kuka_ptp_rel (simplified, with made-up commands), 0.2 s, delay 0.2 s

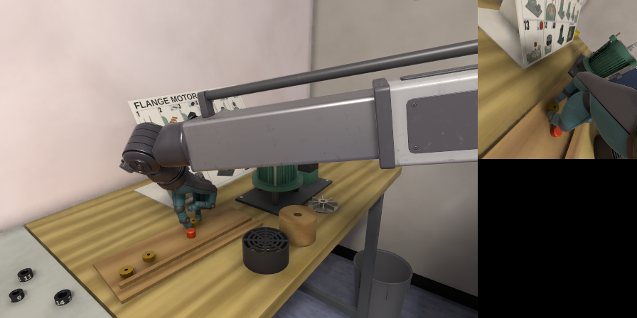R joints -16 80 239 -36 -89 105, 753 87 843, -1 0 -100, 8 -100 0, 3, tips 15 30 122, 16 63 122, 7 33 78, -8 29 71, -16 30 62. Torso joints 667. Base. Camera 296 501 1194, 58 -74 -33, -80 -60 -4

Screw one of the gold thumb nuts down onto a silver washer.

PTP_REL {A1 0.44, A2 0.85, A3 -8.1, A4 -0.27, A5 0.15, A6 -1.64}
GRIP(0.0)
SET_middle({middle_x 0.1, middle_y -0.4, middle_z -1.3})
SET_ring({ring_x 0.1, ring_y -0.3, ring_z -1.1})
SET_little({little_x -0.6, little_y -0.3, little_z -1.7})
